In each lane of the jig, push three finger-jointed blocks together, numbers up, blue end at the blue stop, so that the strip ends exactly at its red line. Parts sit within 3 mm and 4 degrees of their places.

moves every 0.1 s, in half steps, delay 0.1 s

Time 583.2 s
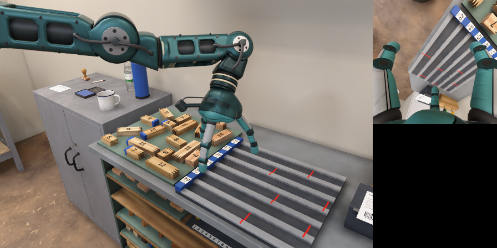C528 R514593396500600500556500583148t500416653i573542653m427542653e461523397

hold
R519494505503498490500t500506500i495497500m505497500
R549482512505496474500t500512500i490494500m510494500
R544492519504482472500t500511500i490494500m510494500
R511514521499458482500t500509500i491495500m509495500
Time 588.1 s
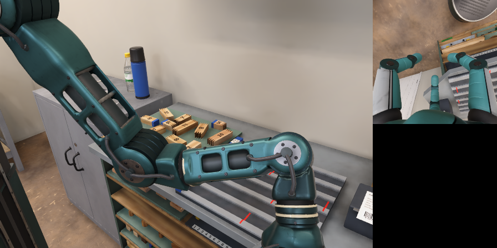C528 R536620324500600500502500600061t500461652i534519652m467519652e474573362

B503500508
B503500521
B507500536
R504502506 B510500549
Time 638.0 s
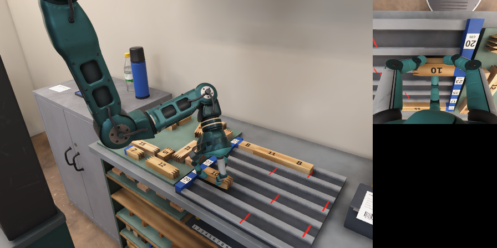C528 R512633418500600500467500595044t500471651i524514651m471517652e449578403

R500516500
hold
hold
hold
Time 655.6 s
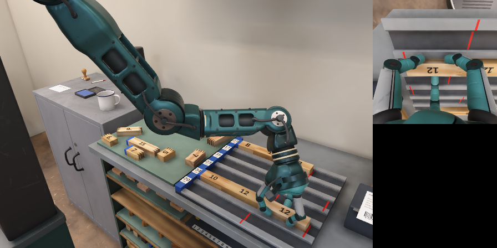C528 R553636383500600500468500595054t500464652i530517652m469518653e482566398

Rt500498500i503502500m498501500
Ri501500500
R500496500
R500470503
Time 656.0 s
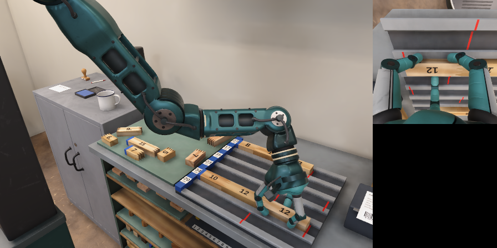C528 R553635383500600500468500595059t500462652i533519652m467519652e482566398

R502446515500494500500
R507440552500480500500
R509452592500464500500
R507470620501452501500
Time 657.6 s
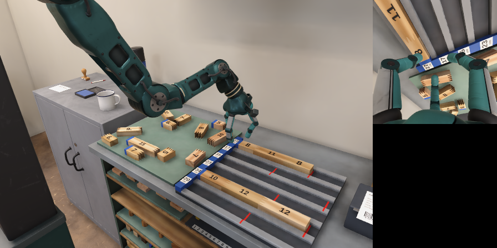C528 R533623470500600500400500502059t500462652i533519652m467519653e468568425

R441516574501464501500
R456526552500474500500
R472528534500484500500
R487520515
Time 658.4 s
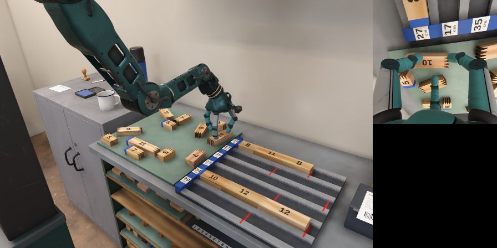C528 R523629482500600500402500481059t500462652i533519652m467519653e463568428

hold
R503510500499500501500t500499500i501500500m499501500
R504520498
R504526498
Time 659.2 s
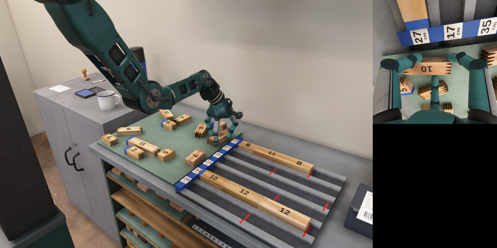C528 R523635482499600500402499481061t500461652i534519652m466520653e464568429

R500502500
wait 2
Rt500505500i496497500m505497500
Rt500511500i491495500m510494500
Rt500503499i497498499m504498499
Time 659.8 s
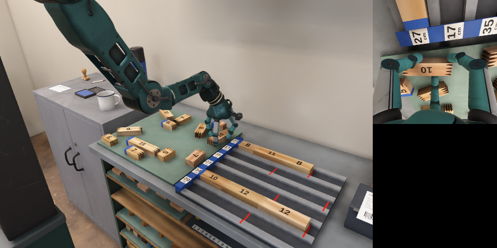C528 R523636482499600500402499481053t500466652i530518652m470517653e464568429

Rt500506499i492495498m508495498
Rt500507497i490494496m512493495
hold
R500482500m511494496
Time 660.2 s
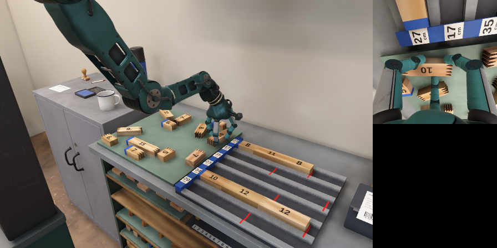C528 R523636482499600500402499481045t500470651i525514651m471517652e464568429

R500454500
R519438482500512500500
R550444451500534500500
R576462423500554500500
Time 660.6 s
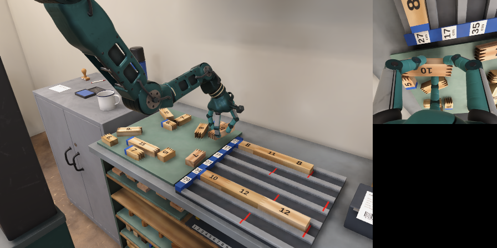C528 R528625478500600500400500491044t500471651i524514651m471517652e466568428

R585482407500562500500
R583494400500566500500
R576498393499568501500
R568498389499568499500
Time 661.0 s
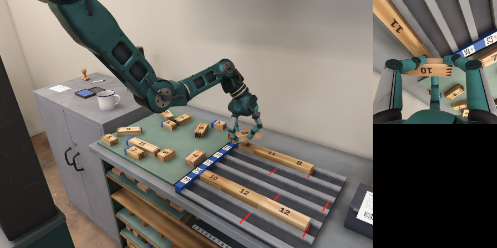C528 R545623458499600501407499537044t500471651i524514650m471517652e475565424

R560498384499568499500
R551500381499568499500
R547500380500568500500
R537504385500564500500
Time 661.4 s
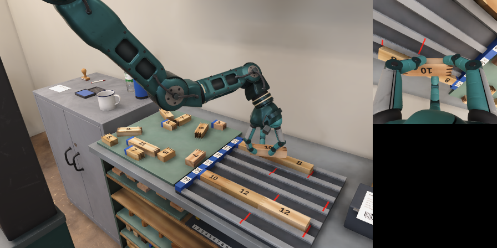C528 R556623433500600501436499577044t500471651i524514650m471517652e485561418

R528510398499558499500
R517520421497544500500
R510528447499530501500
R504524471500516500500
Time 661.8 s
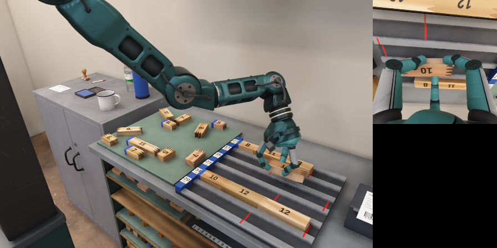C528 R560627416500600501465499594044t500471651i524514650m471517652e492557413

R499514489
R501502499499502499500
hold
hold
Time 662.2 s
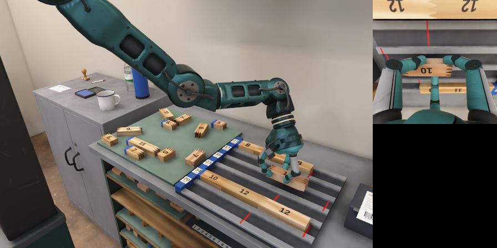C528 R561629414500600501468500595044t500471651i524514650m471517652e493556413

hold
R497512500500498500500
R496522502500496500500
R496528502
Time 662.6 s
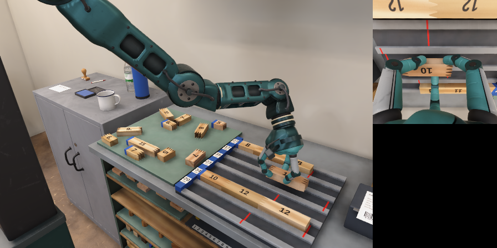C528 R560631414500600500467500594044t500471651i524514650m471517652e493556413

R501526501
R500522500
R500514500
R500506500
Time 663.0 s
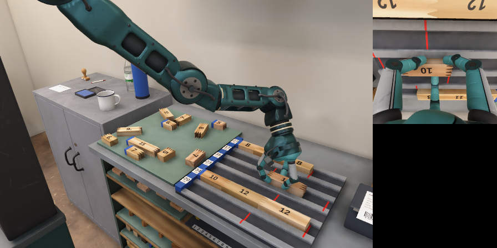C528 R560635414500600501467500594044t500471651i524514650m471517652e495554413

R500502500
hold
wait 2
Rt500501500i498499500m508495498
Rt500495501i504502501m502499499
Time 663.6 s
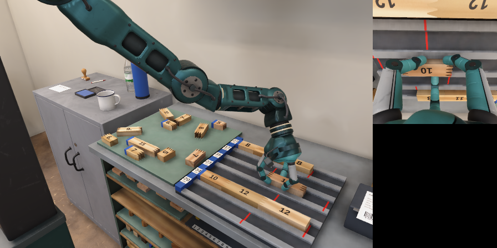C528 R560636414500600500467500594044t500471651i524514650m471517652e495554413

Rt500492502i508505502m497501500
Rt500492502i508505502m497502500
Rt500493501i507504501
Rt500498500i503502500
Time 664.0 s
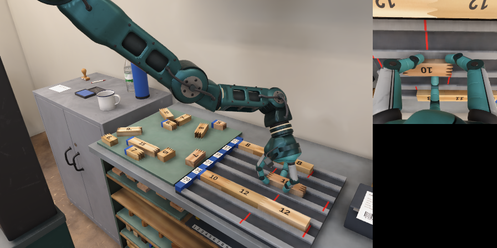C528 R560636414500600500467500594056t500463653i531518652m468518652e495554413

Ri501500500
R500496500
R499470504
R494446516500496500500
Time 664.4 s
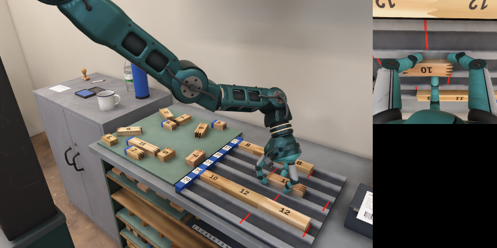C528 R560635415500600500467500594059t500462653i533519652m467519652e494555413

R476442551500488500500
R453454587500482500500
R437470608499478501500
R430486612499474501500
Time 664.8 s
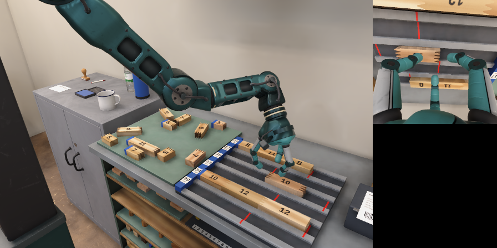C528 R554624427501600501458500591059t500462653i533519652m467519652e484561418

R425496610501472501500
R417500603501474501500
R410500596501474501500
R405500592500472500500
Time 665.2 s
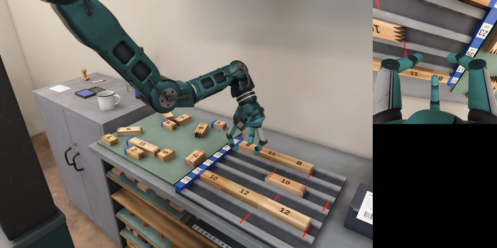C528 R538623449500600500442500581059t500462653i533519652m467519652e473566425

R399500584500472500500
R395500580501472501500
R389500572501472501500
R386500564500470503500
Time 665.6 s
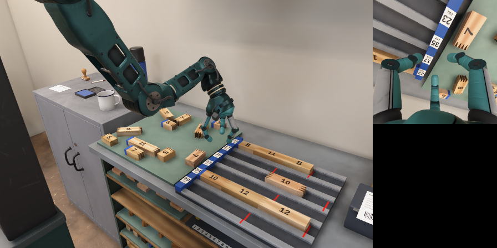C528 R516623467501600500426500568059t500462653i533519652m467519652e460570427

R381500554500470503500
R376500547501470501500
R374500537501470501500
R371500529499468501500
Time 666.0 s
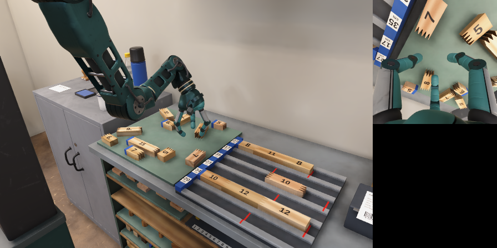C528 R491623478501600500414500550059t500462653i533519652m467519652e448573426

R372502519499468501500
R374504510501468501500
R387508500501470501500
R405514495500474503500
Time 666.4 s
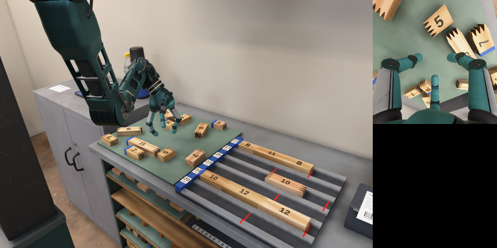C528 R465623481501600500404501529059t500462653i533519652m467519652e439576420

R433524493500482503500
R457530494500490503500
R480522495
R496510499500498500500
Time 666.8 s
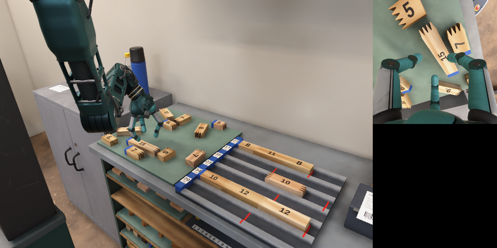C528 R452628480500600500402500518059t500462653i533519652m467519652e436577417

R501502501
R500500500
R500500500t500499500i501501500m499501500
R500508500
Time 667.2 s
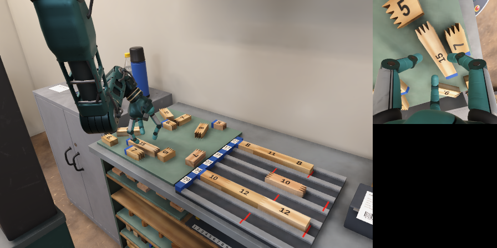C528 R452629480500600500402500517059t500462653i533519652m467519652e436577417

R501516499499498501500
R501520499
R503518500
R507512507
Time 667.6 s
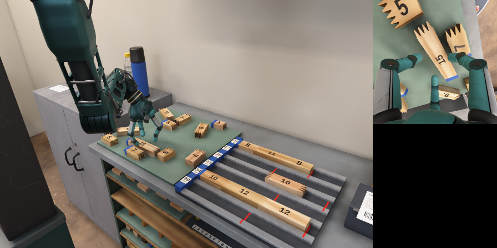C528 R452632479500600499401500517061t500461653i534519652m466519652e436577417

R512504514
R514500518
R512502516
R505506507
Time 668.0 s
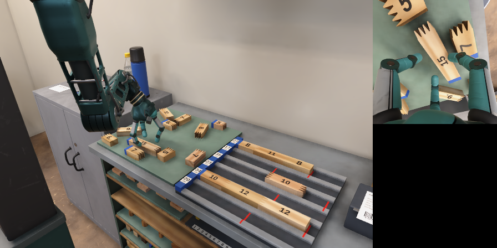C528 R454633482499600499401500517061t500461653i534520652m466519652e437576420

R497510497
R495514493
R497516494
hold
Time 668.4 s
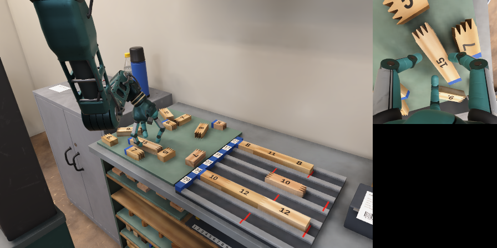C528 R454635482499600499401500517062t500461653i534520652m466519652e437576419

hold
hold
hold
Rt500506500i495497500m505497500
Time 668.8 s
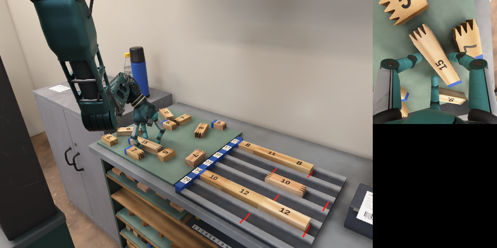C528 R454636482500600500401500517061t500461653i534520652m466519652e437576419

Rt500511500i490494500m510495500
Rt500503499i497498499m503498499
Rt500504498i493496498m506496498
Rt500506497i490494496m508495497
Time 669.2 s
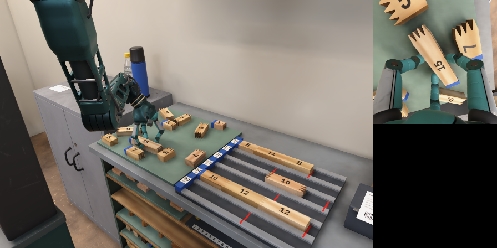C528 R454636482500600500401500517049t500467652i530517652m472516652e437576419

Rt500507498
R500482500t500507498i489494496m509495497
R503450500t500506499
R533434500
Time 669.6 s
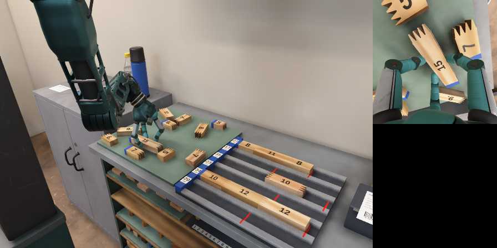C528 R454631482500600500401500516043t500472651i530517652m477513650e437576419

R581444500m505497498
R620466496500502500500
R638484488t500504499i487492496m506497498
R640496476
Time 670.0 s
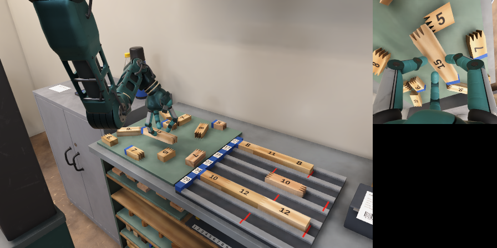C528 R475623481499600500402499517039t500474651i528516651m478513650e443575421

R638500464
R632500453
R629500444501502499500
R624502435
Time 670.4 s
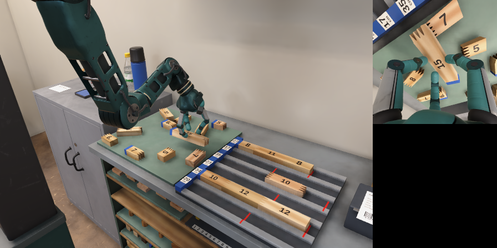C528 R503623472499600500402499518039t500474651i528516652m478512650e452574420

R621502423
R613502414499502499500
R606502407
R592506405
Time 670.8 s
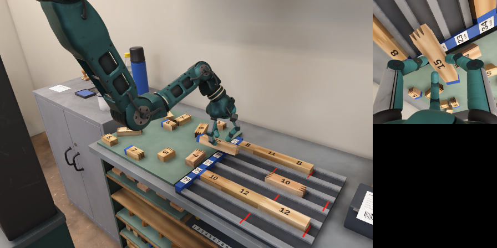C528 R527623455498600500402499519039t500474651i528516652m478512650e460573416

R576510410
R557520428
R539528449
R518526471
